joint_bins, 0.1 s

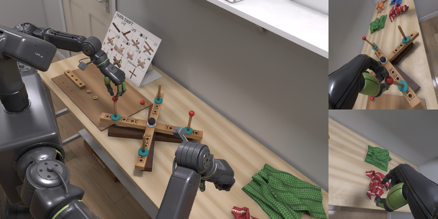R joints 69 72 -44 116 -109 89 -140, 460 -342 320, -1 0 -100, 100 -4 -1, 22, tips 15 21 124, 15 73 125, 7 44 74, -9 40 66, -21 39 59. L joints 76 83 -73 129 92 -57 -1, 376 248 228, 0 0 -100, -68 73 0, 9, tips 15 -35 124, 24 -58 125, 6 -59 125, -10 -40 66, -21 -39 60. Torso joints 451. Base. Camera 74 -659 1023, 39 63 -67, 89 -45 9

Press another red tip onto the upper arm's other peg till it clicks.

128 128 128 128 128 128 128 58 128 128 128 128 128 128 128 128 128 128 128 128 128 128 128 127 128 127 127 127 129 127 23 128 128 128 128 128 128 128 128 128 128 128 128 128 128 128 128 128 128 128
